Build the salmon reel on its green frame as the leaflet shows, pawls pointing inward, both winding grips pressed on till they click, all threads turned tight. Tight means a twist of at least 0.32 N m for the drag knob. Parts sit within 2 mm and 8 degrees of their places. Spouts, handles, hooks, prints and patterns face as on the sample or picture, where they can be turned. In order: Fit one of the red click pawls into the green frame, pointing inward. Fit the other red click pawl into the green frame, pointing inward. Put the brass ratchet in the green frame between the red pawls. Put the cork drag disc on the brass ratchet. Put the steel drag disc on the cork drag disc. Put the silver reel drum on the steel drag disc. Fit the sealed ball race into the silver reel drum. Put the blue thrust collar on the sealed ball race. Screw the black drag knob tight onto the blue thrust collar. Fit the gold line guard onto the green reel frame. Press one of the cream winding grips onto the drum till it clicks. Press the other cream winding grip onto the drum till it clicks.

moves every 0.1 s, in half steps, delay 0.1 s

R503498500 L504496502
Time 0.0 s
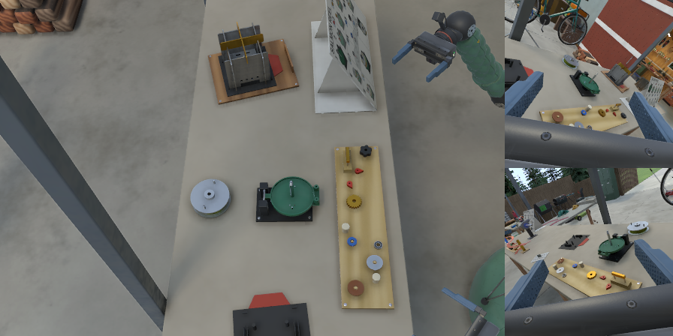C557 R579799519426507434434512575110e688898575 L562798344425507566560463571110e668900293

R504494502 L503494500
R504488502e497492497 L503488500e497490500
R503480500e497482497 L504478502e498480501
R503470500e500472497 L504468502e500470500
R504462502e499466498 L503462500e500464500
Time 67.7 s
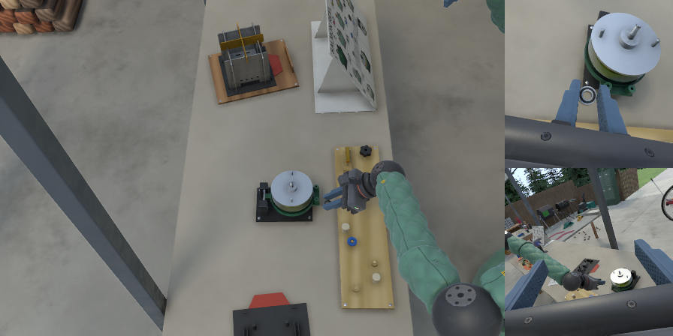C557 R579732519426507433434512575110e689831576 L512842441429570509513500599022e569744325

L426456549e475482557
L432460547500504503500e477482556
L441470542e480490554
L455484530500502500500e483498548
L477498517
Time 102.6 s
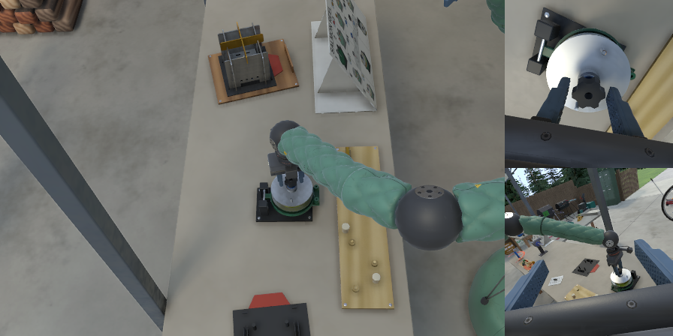C557 R579732519426507433434512575110e689831575 L491839456500600500598500519047e558726363

hold
L503496500500500500460
L502496499500500500460
L502496499500500500460
L503496500500500500490
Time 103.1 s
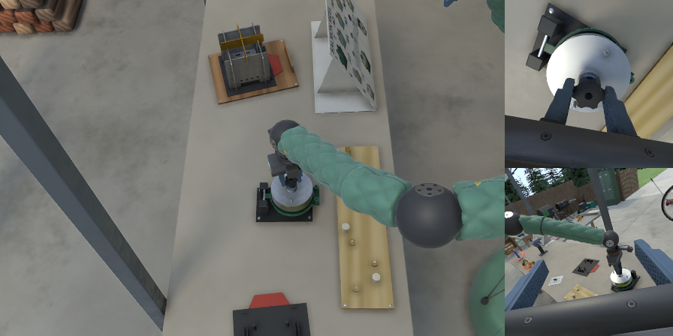C557 R579732519426507433434512575110e689831575 L491839456500600500597500523036e558725364

L503496500500500500490
L503496500500500500490
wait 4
L504496499500546500500
L504496499500592500500e498530510
L502496499500606500500
L502496499500606500500e498528513
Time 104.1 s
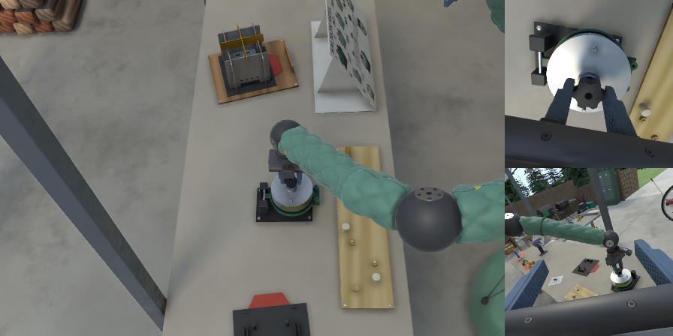C557 R579733519426507433434512575110e689831575 L491839456500600500598500480036e558727363

L502496499500608500500
L502496499500608500500e497524515
L502496499500606500500
L500496500500606500500e497526515
L500496500500606500500
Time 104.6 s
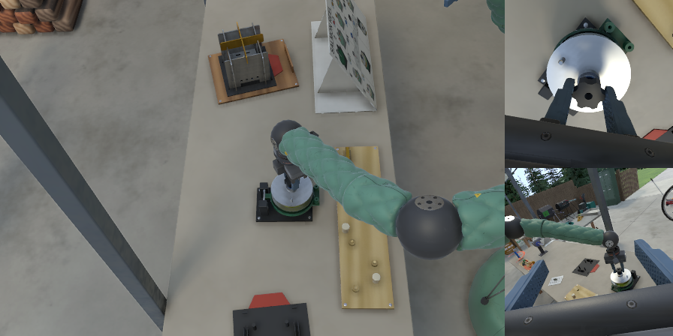C557 R579733519426507433434512575110e689831575 L491839456500600500534500406036e558730361

L500496500500606500500e495526519
L500496500500608500500
L498496501500608500500e497522518
L500496503500608500500
L500496503500610500500e497524518
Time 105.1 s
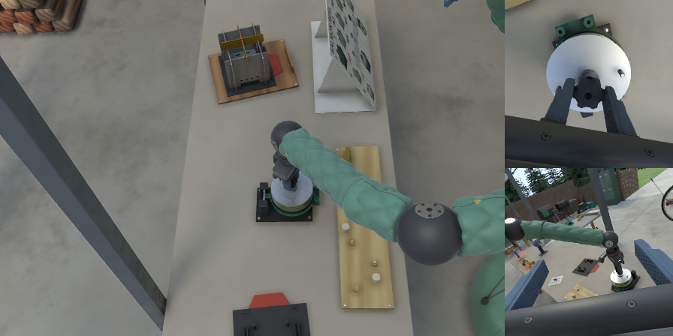C557 R579732519426507433434512575110e689831575 L491839456500600500438500421036e558733359

L500496503500608500500e499518517
L500496503500606500500
L501496504500606500500e495524522
L501496504500608500500
L503496503500608500500e495520522
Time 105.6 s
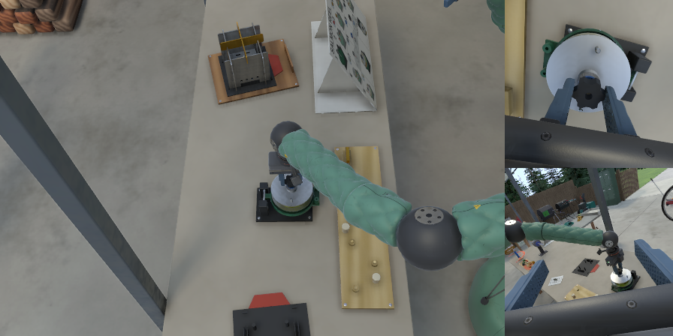C557 R579733519426507433434512575110e689831575 L491839455500600500401500512036e559735358

L503496503500606500500
L503496503500608500500e497518521
L504496505500608500500
L504496505500606500500e495520525
L504496505500608500500
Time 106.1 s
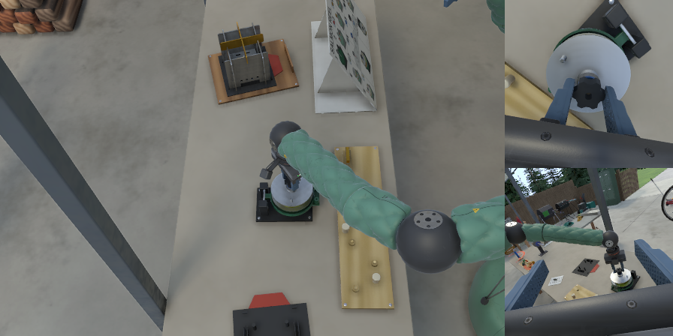C557 R579733519426507434434512575110e689831575 L491839456500600500458500591036e559737357

L505496503500608500500e497518521
L504496502500608500500
L504496502500606500500e498514520
L504496502500600500500
L504496502500564500500
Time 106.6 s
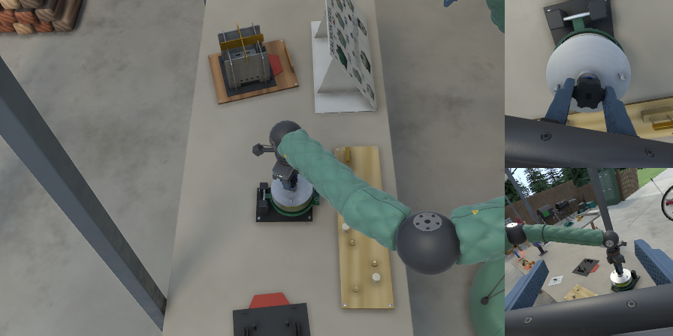C557 R579732519426507434434512575110e689831575 L491839456500600500554500584036e559739357

L504496502500524500500
hold
hold
L504496499500500500511
hold
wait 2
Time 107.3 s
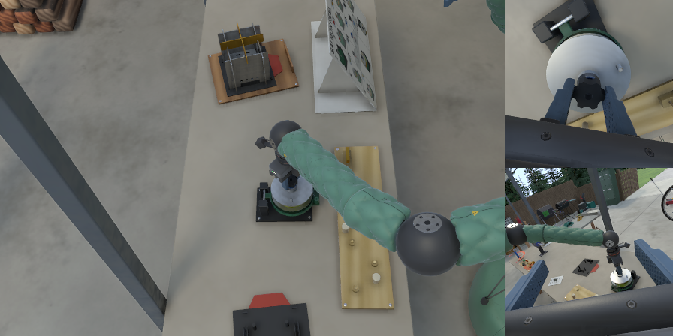C557 R579733519426507433434512575110e689831575 L491839456500600500569500572045e559740357

L503496500500492500500
L503496500500454500500e495508525
L502498499500414500500
L502496499500396500500e495502525
L502496499498394501500
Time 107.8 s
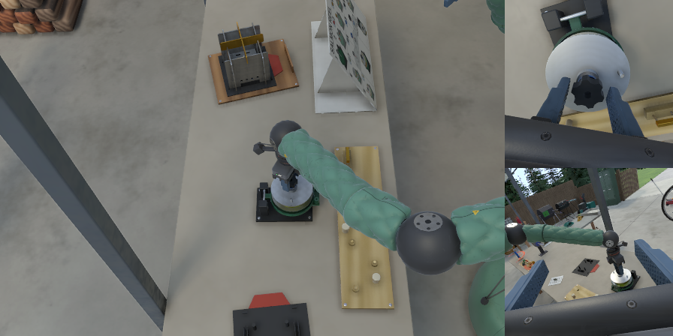C557 R579733519426507433434512575110e689831575 L491839456500600500542500591047e559739357

L503494500498392501500
L503498500500394500500e497506524
L502496499500394500500
L503494500500392500500e495504525
L504498499500390500500
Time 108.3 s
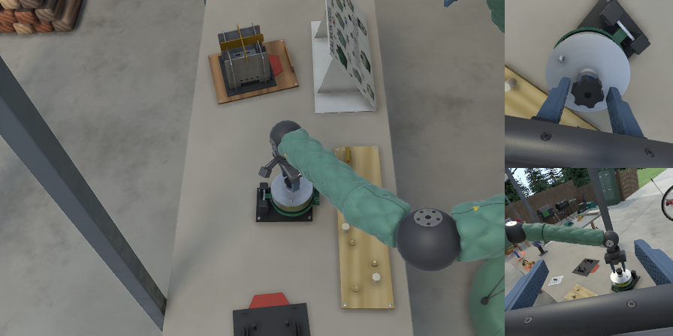C557 R579732519426507433434512575110e689831575 L491839456500600500445500584047e559737358

L503496500500392500500e495508525
L502496499500392500500
L502496499498392501500e497506524
L503498497500392500500
L503496500500392500500e497504524
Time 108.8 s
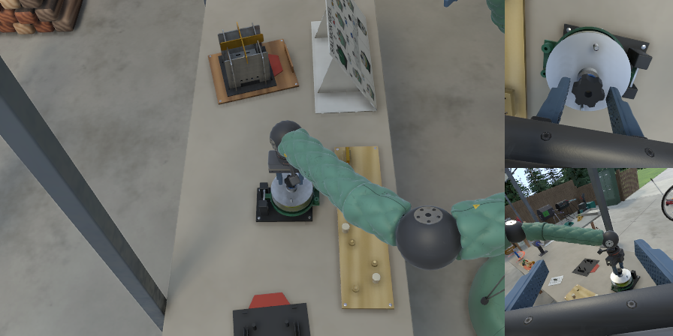C557 R579732519426507433434512575110e689831575 L491839456500600500400500506047e559735358

L503496500500392500500
Re496502495 L504494502500396500500e496502527
L504498499500394500500
L503496500500394500500e495504525
L503496500500392500500
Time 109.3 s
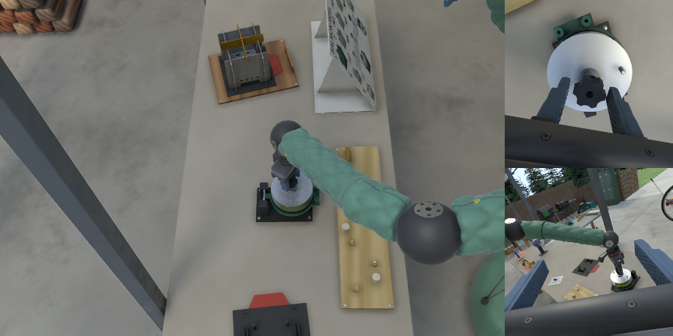C557 R579732519426507433434512575110e689831575 L491839456500600500450500413047e558733359

L503494500500394500500e496504527
L503496500500392500500
L503496500500392500500e498502528
L503498500500390500500
L500496500500392500500e496502527
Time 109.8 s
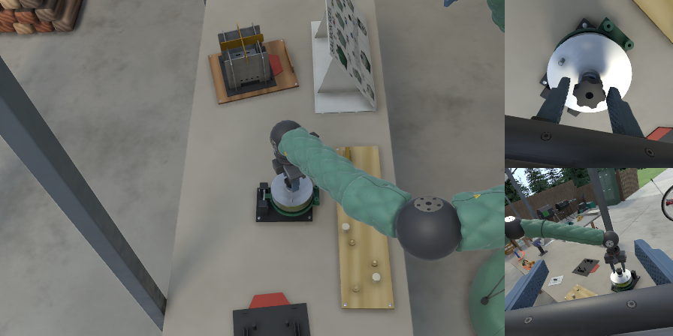C557 R579733519426507433434512575110e689831575 L491839456500600500548500412047e558730361

L502494499500394500500
L503496497500392500500e496500527
L503498497500392500500
L501494502498400501500
L503498500498436501500e496508527
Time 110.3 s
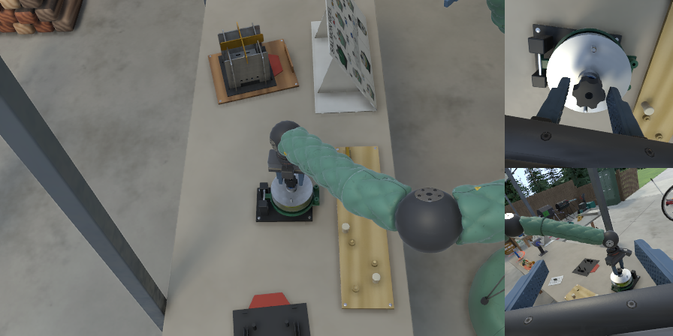C557 R579733519426507433434512575110e689831575 L491839456500600500600500495047e558727363

hold
hold
L502496499500500500460
L503496497500500500460
L504496499500500500460
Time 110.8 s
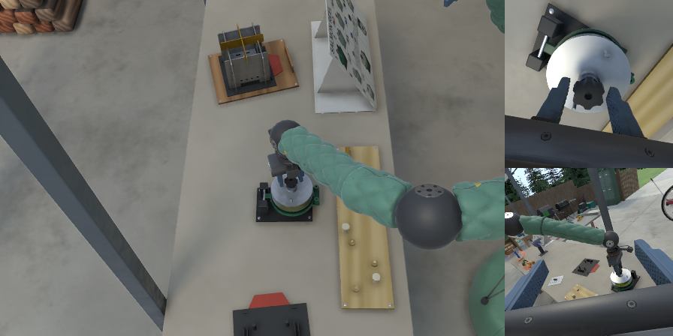C557 R579733519426507433434512575110e689831575 L491839456500600500597500523047e558726364

L503496500500500500490
L503496500500500500490
L503496500500500500490
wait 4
L503496500500546500500
L503496500500592500500e498528513
L502496499500608500500
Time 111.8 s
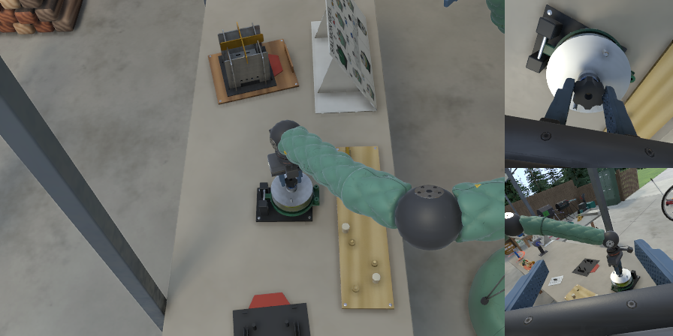C557 R579732519426507433434512575110e689831575 L491839456500600500599500510036e558726363

L502496499500608500500e498526513
L502496499500610500500
L502496499500606500500e497524515
L500496500500606500500
L500496500500606500500e497526515
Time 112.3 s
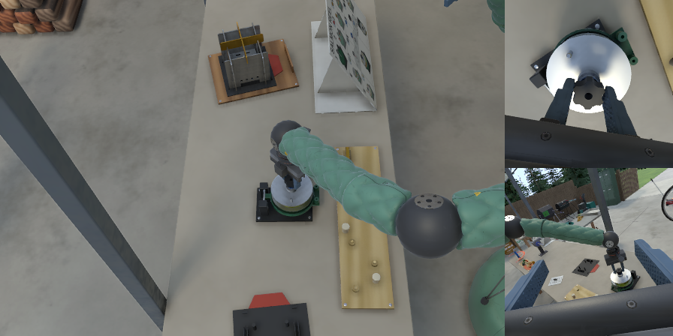C557 R579733519426507433434512575110e689831575 L491839456500600500561500420036e558730361

L500496500500608500500
L500496500500610500500e496524517
L498496501500608500500
L498496501500610500500e497524518
L500496503500608500500
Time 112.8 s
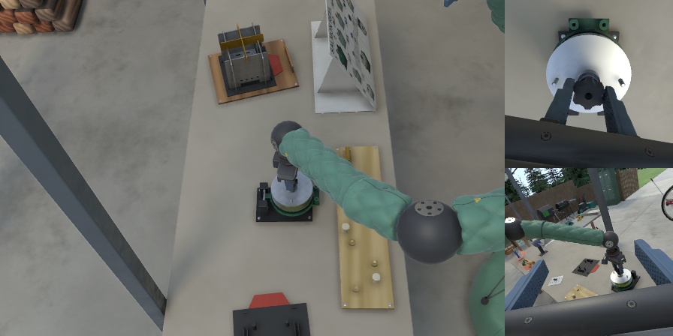C557 R579732519426507433434512575110e689831575 L491839456500600500464500407036e558733359

L500496503500608500500e497522518
L500496503500608500500
L500496503500610500500e495522522
L501496504500608500500
L501496504500608500500e497518521
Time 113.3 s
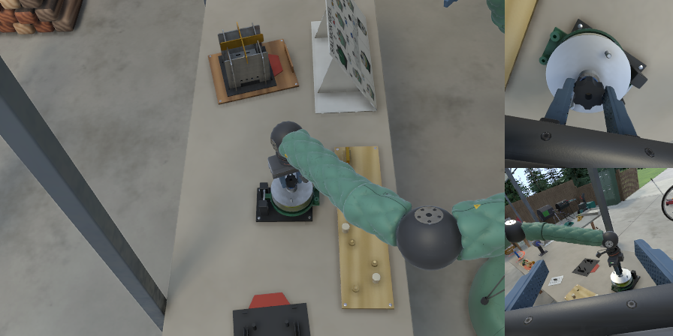C557 R579732519426507433434512575110e689831575 L491839455500600500402500482036e559735358

L501496504500606500500
L503496503500608500500e495520522
L503496503500610500500
L504496505500610500500e497516521
L504496505500608500500
